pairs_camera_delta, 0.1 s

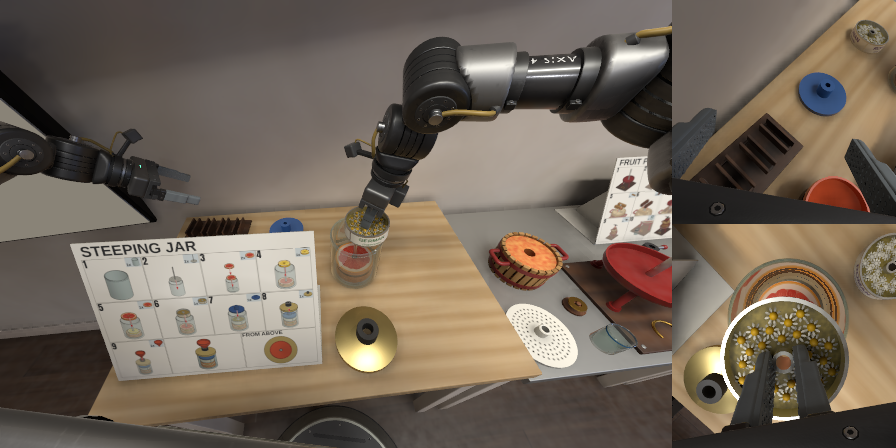R 72 -10 521, -18 63 75, 43 -63 64, 17. L -386 -94 616, 63 14 76, 57 58 -58, 110. Base. Head 5 45. Camera 578, 0 -70 -71

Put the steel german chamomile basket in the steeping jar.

R: position x=-17 y=-10 z=+11 rotation rx=+0.7 ry=-1.2 rz=-0.6 grip=-17 | L: position x=+0 y=+0 z=-1 grip=+1 | base forward=+0 left=+0 turn_left=+0.0
